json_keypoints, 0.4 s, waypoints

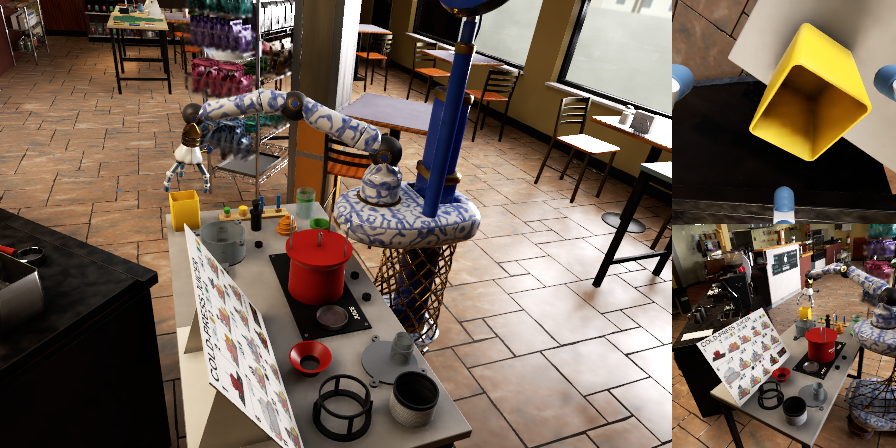R 704 -223 157, 18 -5 -98, -9 99 -7, 129, tips 0 -73 147, 63 36 146, -63 36 146. Base. Camera 766 1310 878, -34 -80 -50, -94 34 9
{"arm": {"points": [682.1, -217.6, 275.3, 710.8, -297.5, 162.3, 696.8, -149.1, 152.5], "thumb": [0.0, -72.7, 146.8], "index": [62.8, 36.2, 146.3], "middle": [-63.2, 36.5, 146.5]}, "base": [0.0, 0.0, 0.000]}

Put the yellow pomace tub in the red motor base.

{"arm": {"points": [691.9, -209.7, 227.6, 720.9, -290.8, 115.4, 706.9, -142.3, 104.2], "thumb": [0.0, -73.4, 146.1], "index": [62.5, 36.2, 146.7], "middle": [-62.6, 35.9, 146.5]}, "base": [0.0, 0.1, 0.000]}
